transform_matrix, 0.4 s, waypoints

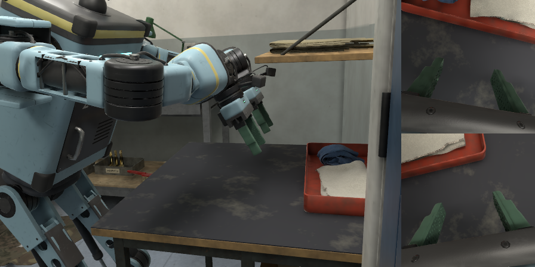R 534 -37 926, 48 2 -88, 2 -100 -1, 70. L 530 180 922, 47 0 -88, 1 -100 1, 70. Base. Camera 667 -916 1175, -29 93 -24, 96 29 -5
right matrix: 0.878 0.018 0.478 0.534 0.011 -1.000 0.017 -0.037 0.478 -0.009 -0.878 0.926; gripper: 0.070
left matrix: 0.884 0.013 0.468 0.530 0.014 -1.000 0.000 0.180 0.468 0.007 -0.884 0.922; gripper: 0.070
base: 0.000 0.000 0.000

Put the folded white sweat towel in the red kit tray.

done
